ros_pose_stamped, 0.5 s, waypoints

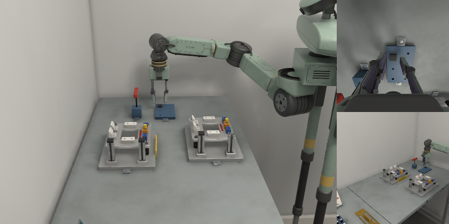R 752 -180 53, 0 0 -100, -99 -14 0, 36. Base. Camera 527 1350 669, 11 -91 -40, -99 -12 -1
pose: {position: {x: 0.7519, y: -0.1798, z: 0.0535}, orientation: {x: 0.755, y: -0.656, z: 0.000, w: 0.001}}
gripper: {position: 0.0361}
base: {forward: 0.0000, left: 0.0000, turn_left: 0.000}

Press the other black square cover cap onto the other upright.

pose: {position: {x: 0.7506, y: -0.1783, z: 0.0410}, orientation: {x: 0.755, y: -0.656, z: 0.001, w: 0.001}}
base: {forward: 0.0000, left: 0.0003, turn_left: 0.000}
